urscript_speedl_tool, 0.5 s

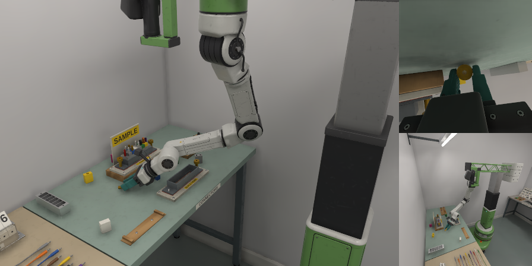R -307 790 1185, -81 57 8, -10 -1 -99, 25. Base. Camera 1614, 0 43 90, 100 1 0

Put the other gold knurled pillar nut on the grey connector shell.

speedl(in_tool([-0.043, 0.001, -0.032, 0.00, 0.00, 0.00]), a=5)
rq_move(200)
set_base([0.000, 0.000, 0.000])
